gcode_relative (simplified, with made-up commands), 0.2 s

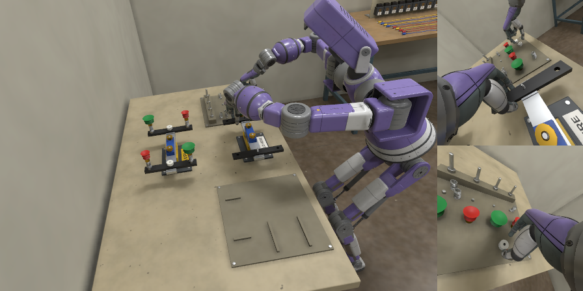R 421 -483 40, -1 0 -100, 87 -49 0, 22, tips 15 21 124, 15 72 125, 6 43 74, -10 41 66. L 537 -188 74, -1 0 -100, -3 100 0, 29, tips 14 -25 124, 24 -69 126, 6 -70 125, -10 -43 56. Base. Camera 706 982 825, -5 -80 -60, -99 13 -9

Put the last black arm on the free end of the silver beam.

T1 G91 G1 X0.0 Y0.0 Z0.0 A0.0 B0.0 C0.0 S21.7
T2 G91 G1 X0.0 Y0.0 Z0.0 A0.0 B0.0 C0.0 S41.2
T2 M100 (thumb) 0.0 8.4 0.0
T2 M100 (index) 0.3 -7.0 0.1
T2 M100 (middle) -0.3 -8.0 0.1
T2 M100 (ring) 0.0 1.6 4.0
